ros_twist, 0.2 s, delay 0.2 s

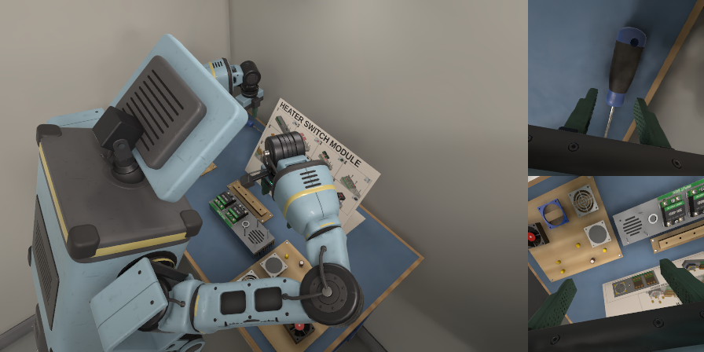R 407 -146 238, 0 0 -100, 0 100 0, 110. L 638 396 36, 0 0 -100, 97 26 0, 48. Base. Camera 79 -553 973, 36 53 -76, 85 -53 4

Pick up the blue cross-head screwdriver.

right_twist: {linear: {x: 0.000, y: 0.000, z: 0.000}, angular: {x: 0.00, y: 0.00, z: 0.00}}
right_gripper: {position: 0.110}
left_twist: {linear: {x: 0.000, y: 0.002, z: -0.029}, angular: {x: 0.00, y: 0.00, z: 0.00}}
left_gripper: {position: 0.048}
cmd_vel: {linear: {x: 0.000, y: 0.000}, angular: {z: 0.00}}
